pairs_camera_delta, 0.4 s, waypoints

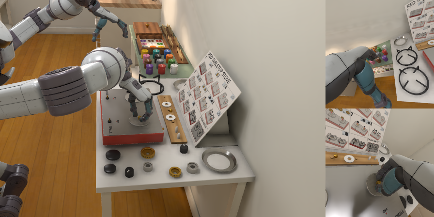R -99 27 1349, -9 85 53, 86 33 -39, 19, tips 21 39 153, 33 77 155, 9 78 154. L -274 -366 1658, -7 84 54, -86 22 -46, 119, tips 22 29 142, 30 -145 144, 6 -145 145. Base. Camera 843, 8 -84 -53

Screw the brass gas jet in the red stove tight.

R: position x=-2 y=-1 z=-2 rotation rx=+4.9 ry=-41.5 rz=-26.7 grip=-1 thumb thumb_x=+0 thumb_y=+0 thumb_z=+0 index index_x=+0 index_y=-2 index_z=+0 middle middle_x=+0 middle_y=-2 middle_z=+0 | L: position x=+0 y=+0 z=-1 rotation rx=+0.1 ry=+0.0 rz=+0.0 thumb thumb_x=+0 thumb_y=+1 thumb_z=+0 index index_x=+0 index_y=+0 index_z=-1 middle middle_x=+0 middle_y=+0 middle_z=+0 | base forward=+0 left=+0 turn_left=+0.0
